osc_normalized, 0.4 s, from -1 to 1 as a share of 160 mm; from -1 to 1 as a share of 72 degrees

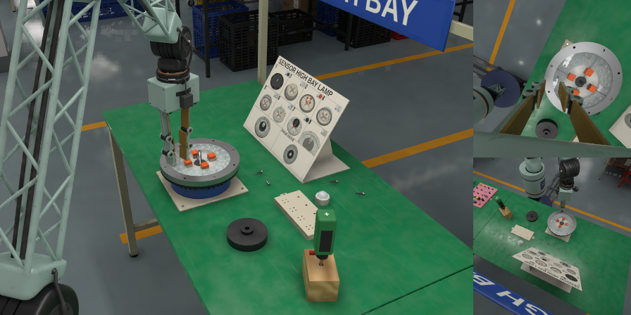R 558 -451 157, -2 3 -100, 35 -93 -4, 38. Camera -592 -102 913, 76 -36 -54, -43 -90 -1

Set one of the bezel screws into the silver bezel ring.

[-0.161, -0.558, -0.077, -0.013, -0.005, -0.129, 0.62]
